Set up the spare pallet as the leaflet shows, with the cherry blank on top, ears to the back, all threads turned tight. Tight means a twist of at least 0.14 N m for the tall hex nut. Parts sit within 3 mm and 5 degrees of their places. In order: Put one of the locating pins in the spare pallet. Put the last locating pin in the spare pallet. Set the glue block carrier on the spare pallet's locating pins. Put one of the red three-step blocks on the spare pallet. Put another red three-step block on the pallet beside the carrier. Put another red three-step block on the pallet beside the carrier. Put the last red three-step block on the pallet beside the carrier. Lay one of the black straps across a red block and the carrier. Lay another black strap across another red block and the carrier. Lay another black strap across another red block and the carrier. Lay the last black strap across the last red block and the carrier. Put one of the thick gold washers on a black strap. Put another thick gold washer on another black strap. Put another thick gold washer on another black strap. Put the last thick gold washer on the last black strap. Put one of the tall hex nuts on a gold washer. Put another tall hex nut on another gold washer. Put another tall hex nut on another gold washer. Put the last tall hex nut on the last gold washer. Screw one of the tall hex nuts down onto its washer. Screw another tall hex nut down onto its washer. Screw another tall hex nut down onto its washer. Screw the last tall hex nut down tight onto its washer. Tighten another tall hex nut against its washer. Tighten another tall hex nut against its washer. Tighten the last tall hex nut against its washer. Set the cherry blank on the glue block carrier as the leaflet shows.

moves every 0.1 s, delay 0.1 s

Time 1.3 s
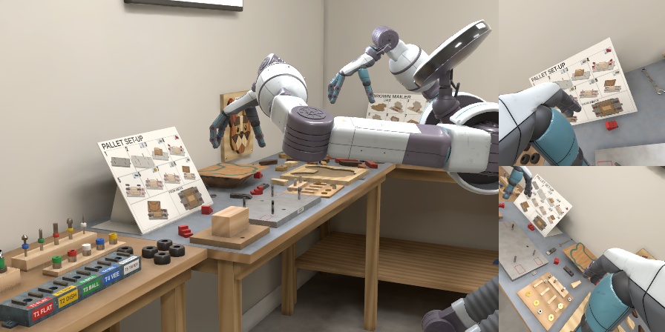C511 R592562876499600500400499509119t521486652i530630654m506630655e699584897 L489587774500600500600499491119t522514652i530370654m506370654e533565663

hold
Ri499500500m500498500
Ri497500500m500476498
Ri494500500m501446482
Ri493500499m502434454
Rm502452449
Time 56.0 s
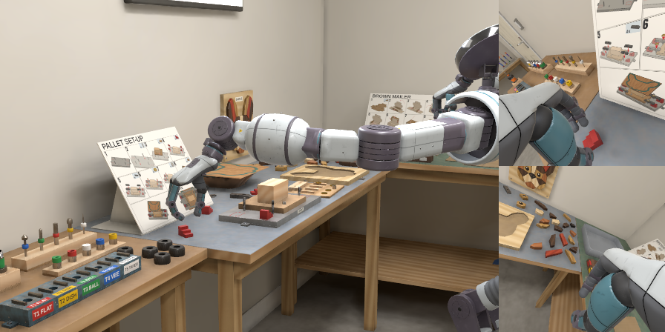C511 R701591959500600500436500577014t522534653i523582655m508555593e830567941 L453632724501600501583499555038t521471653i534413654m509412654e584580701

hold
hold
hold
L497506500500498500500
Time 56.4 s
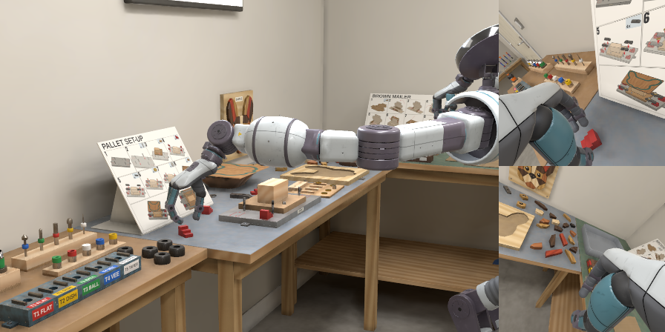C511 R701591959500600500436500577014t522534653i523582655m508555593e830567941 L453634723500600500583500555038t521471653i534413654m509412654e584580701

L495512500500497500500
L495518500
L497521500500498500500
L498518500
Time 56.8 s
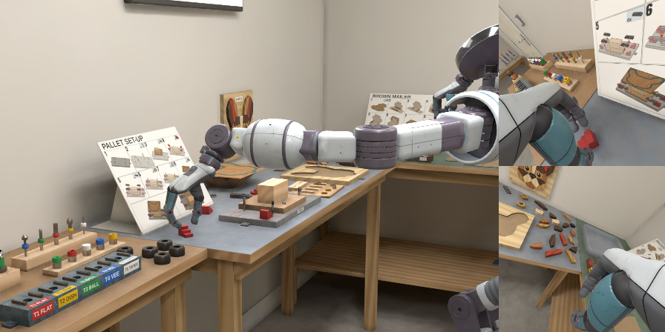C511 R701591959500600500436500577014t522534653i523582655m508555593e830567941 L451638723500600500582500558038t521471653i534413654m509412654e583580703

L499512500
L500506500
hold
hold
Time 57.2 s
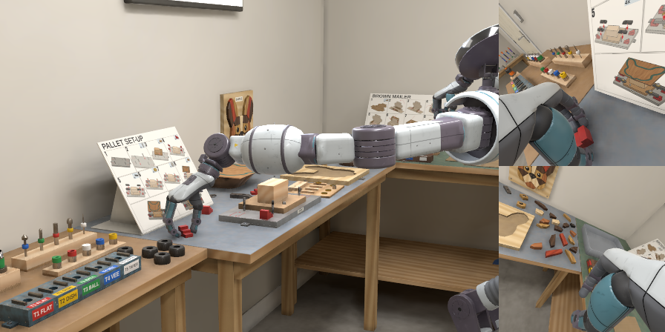C511 R701591959500600500436500577014t522534653i523582655m508555593e830567941 L451643723500600500581500559038t521471653i534413654m509412654e582580704

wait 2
Lt500499500i500501500m500501500
L500501500499501500500t500496500i500504500m500505500
Lt500492500i500508500m500508500
L500501500500500500500t500489500i500510500m500510500
Lt500489500i500510500m500510500
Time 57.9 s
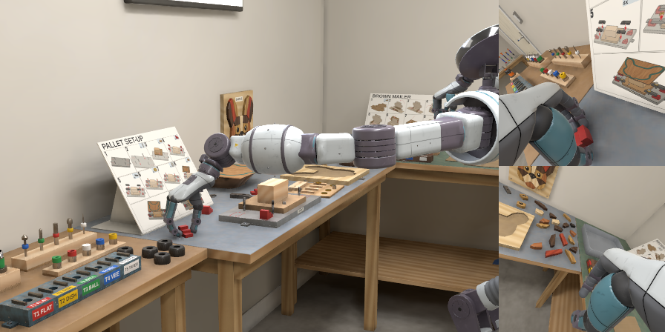C511 R701591959500600500436500577014t522534653i523582655m508555593e830567941 L451643723500600500581500558031t521468653i534417654m509417654e582580704

Lt500501500i500499500m499500500
Lt501496498i499500499m499500498
L500501500t501490496i499502498m499502497
L500498500t502487496i499505498m500505498
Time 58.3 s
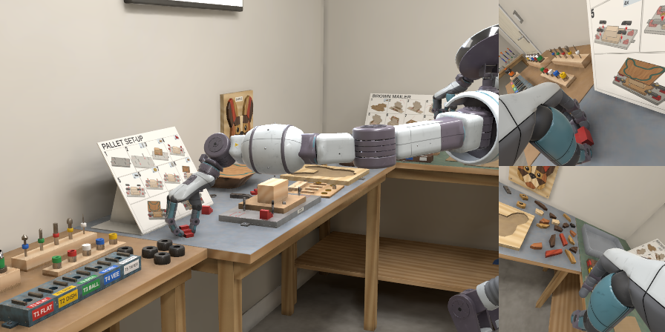C511 R701591959500600500436500577014t522534653i523582655m508555593e830567941 L451643723500600500581500558024t521465653i534421655m509421654e582580703

L500493500t501489497
L500484500i499507499m500506499
L502476501m500506498
L507464507500501500500
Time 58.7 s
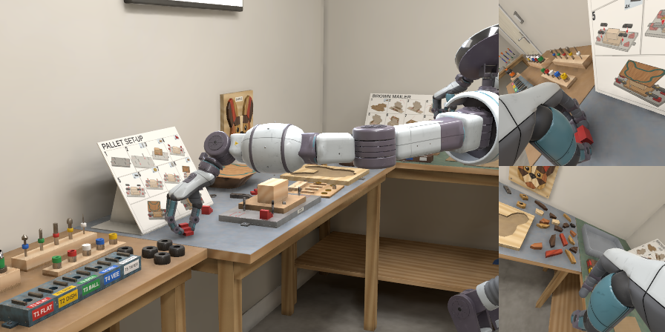C511 R701591959500600500436500577014t522534653i523582655m508555593e830567941 L451641723500600500581500558022t522463652i533421654m509421654e582580703

L513456514500503500500e506501493
L521454523500505500500e509503490
L527460528500507500500e511504488
L531467533500510500500e512503487
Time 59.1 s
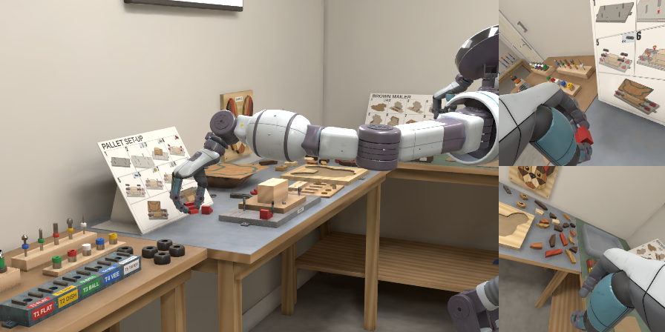C511 R701591959500600500436500577014t522534653i523582655m508555593e830568942 L456625729500600500583500555021t521463652i533421655m509421654e585580700

L534473536500512499500e512503487
L536478538500513499500e512503490
L537481539500513499500e511503491
L537485540500513499500e509504493
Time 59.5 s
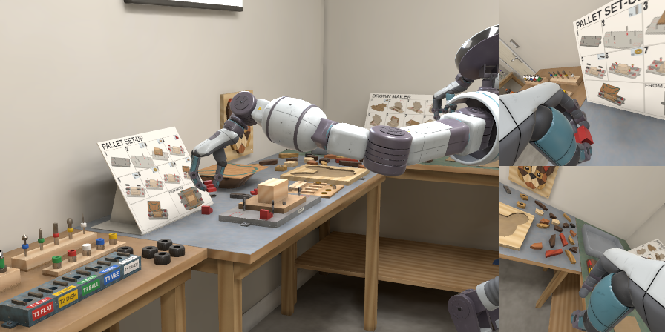C511 R701591959500600500436500577014t522534653i523582655m508555593e830568942 L469613743499600500591501541021t521463652i533421655m509421654e590581695

L538487541500513499500e507504494
L538491542500513499500e506504495
L538492542501514499500e505501495
L539495542501514498500e504502497
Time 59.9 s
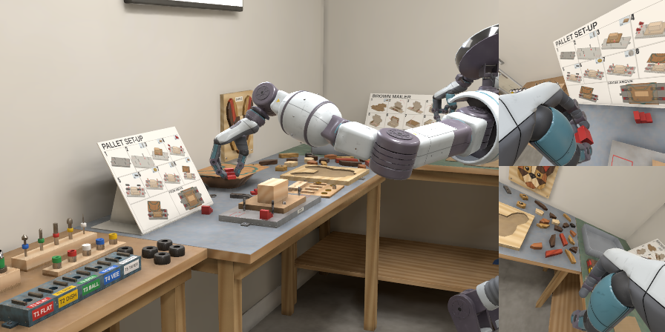C511 R701591959500600500436500577014t522534653i523582655m508555593e830567941 L485607760499600499597502524021t521463652i533421655m509421654e594583692

L539497541500514498500e502502498
L539499542500513499500e501501499
L539500542501513499500
L539502543501513499500
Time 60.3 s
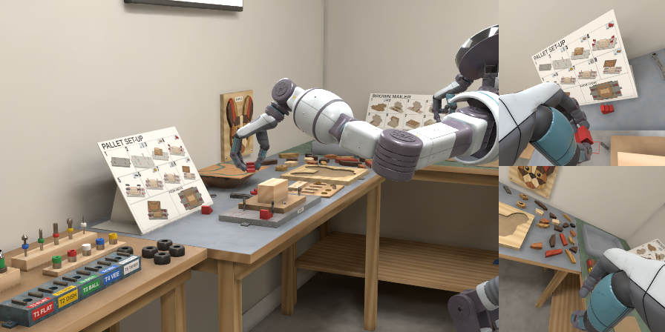C511 R701591959500600500436500577014t522534653i523582655m508555593e830568942 L501606777499600499600501505021t521463652i533421655m509421654e595584691

L539504542501514499500e498500503
L538507542500514499500e496501503
L538509541500514499500e495500504
L538512542500513499500t500489498i499507498e493499506
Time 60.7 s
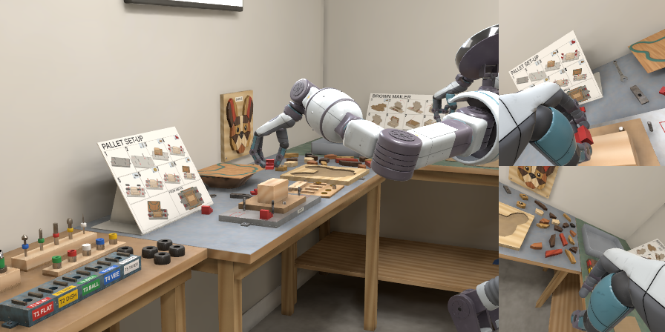C511 R701591959500600500436500577014t522534653i523582655m508555593e830567941 L516607794499600500599501486021t521463652i533421655m509421654e594583691

L538514541501513499500e492498507
L537518540501513499500e492496508
L536522538500512499500e491497509
L533528536500510499500
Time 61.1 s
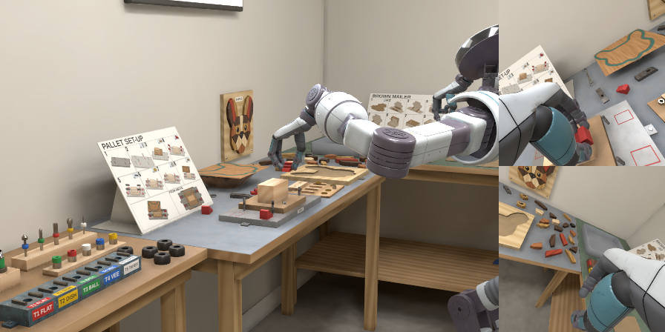C511 R701591959500600500436500577014t522534653i523582655m508555593e830568942 L532613810499600500595501468021t521463653i533422655m509421654e591582694

L529533533501508499500
L523538525501505499500
L516538516
L508530508501501500500
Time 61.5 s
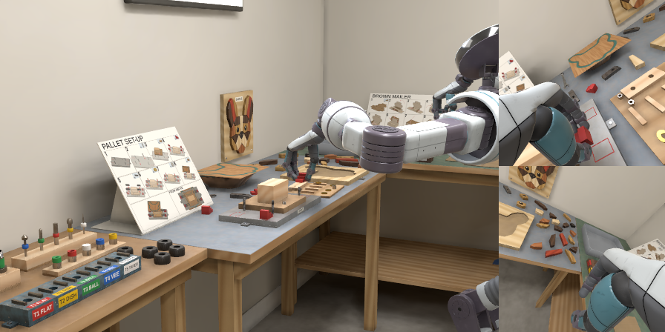C511 R701591959500600500436500577014t522534653i523582655m508555593e830567941 L544626824500600500590500457021t521463653i533422655m509421654e586581699

L503520503
L500509500
L500503499
hold
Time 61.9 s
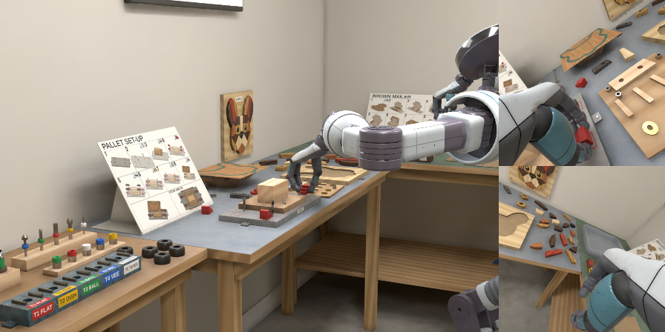C511 R701591959500600500436500577014t522534653i523582655m508555593e830567941 L546636826500600500590500456021t521463653i533422655m509421654e586580699

hold
L500502500500499500500
L499505499500498499500
L499507499499498499500
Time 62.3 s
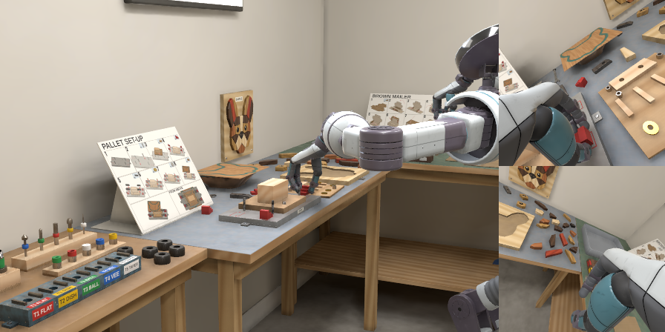C511 R701591959500600500436500577014t522534653i523582655m508555593e830567941 L546636826500600500590500457021t521463653i533422655m509421654e586580699

L500506500
hold
L501502500
L500502500
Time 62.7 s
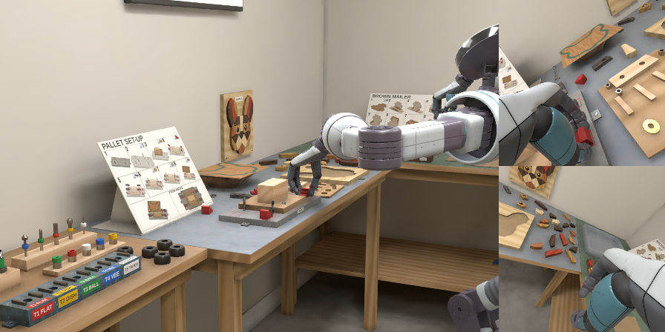C511 R701591959500600500436500577014t522534653i523582655m508555593e830567941 L546638825501600500591499459021t520463653i533422654m509421654e585580700

hold
hold
L500500500
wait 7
L500501500t501492498i500504499m500504499
L500502500t500498500i500501500m500501500
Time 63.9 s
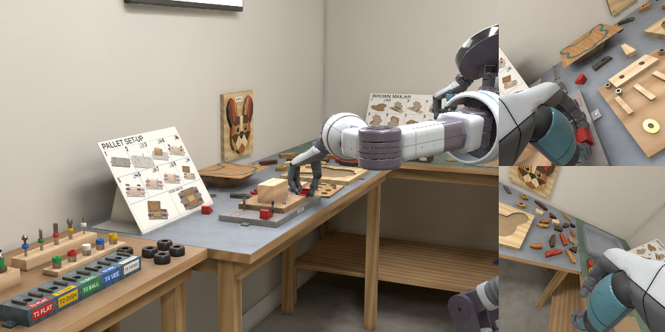C511 R701591959500600500436500577014t522534653i523582655m508555593e830567941 L546638825501600500591499458021t520463653i533422654m509421654e585580700

Lt500501500i500499500m500499500
L500501500
L500493499t500501500i500499500m500499500
L499484500t500501500i500499500m500499500
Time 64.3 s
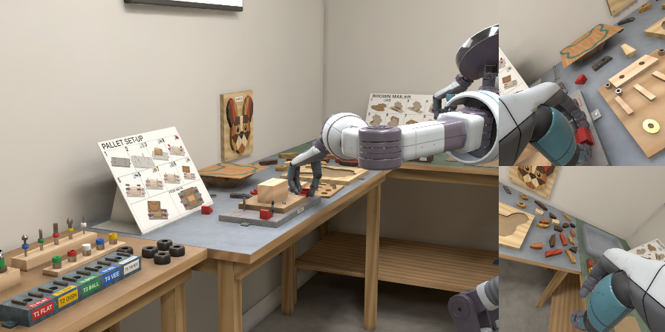C511 R701591959500600500436500577014t522534653i523582655m508555593e830567941 L546638825501600499591499458024t520465653i534421655m509420654e585580700

L496477503t500503500i500496500m500497500
L491477507501503500500t501508500i500492500m500493500
L478482516500512500500t501508500i500491500m500492500
L465487524500522500500m500494500
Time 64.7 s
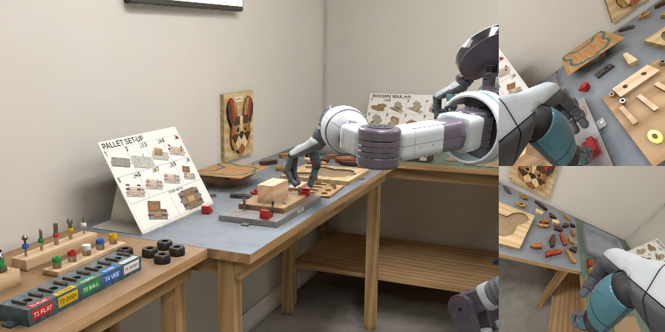C511 R701591959500600500436500577014t522534653i523582655m508555593e830567941 L544629827501600500589499455035t521470653i534415655m509415654e584580701

L458492529500530500500
L457495530500533501500
L458499529501534501500
L460501528501534500500
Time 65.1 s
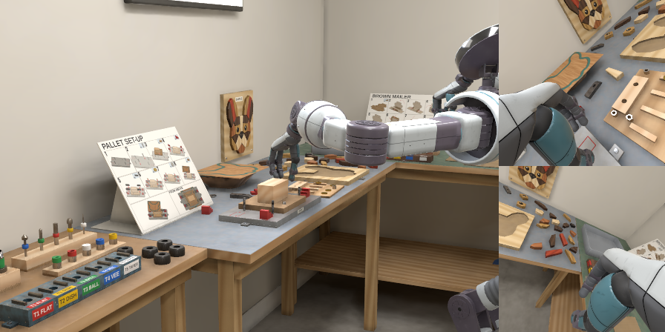C511 R701591959500600500436500577014t522534653i523582655m508555593e830567941 L527626839500600499563499422043t521474653i534410655m509411654e578578709

L460503528501534500500
L460505528501533500500e474494543
L462510526501527501500e476493543
L466512524501520501500e481497540
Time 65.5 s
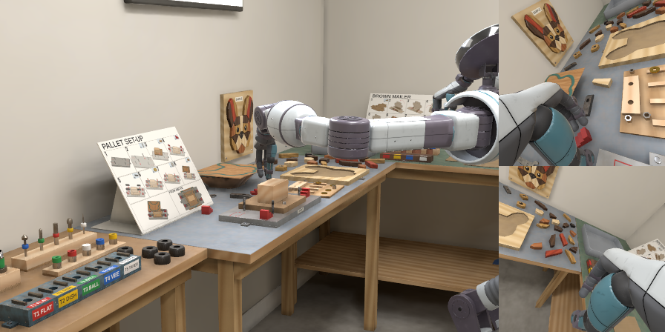C511 R701591959500600500436500577014t522534653i523582655m508555593e830567941 L510628850501600500520500402043t521474653i534410655m509410654e568576724

L478516515500511501500
L490514507
L498509501
L500503499
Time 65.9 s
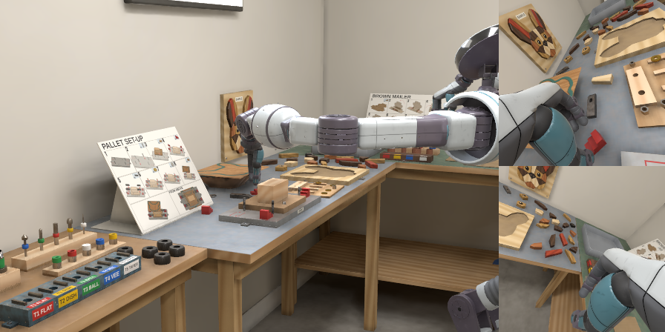C511 R701591959500600500436500577014t522534653i523582655m508555593e830567941 L502634856500600500506500400043t521474653i534410655m509410654e562576737

hold
hold
hold
hold
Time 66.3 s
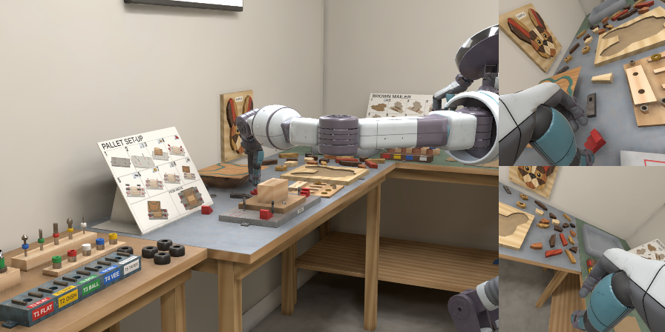C511 R701591959500600500436500577014t522534653i523582655m508555593e830567941 L502634856500600500507500400043t521474653i534410655m509410654e562576736

L505505501
L508511501
L507518501
L504519501
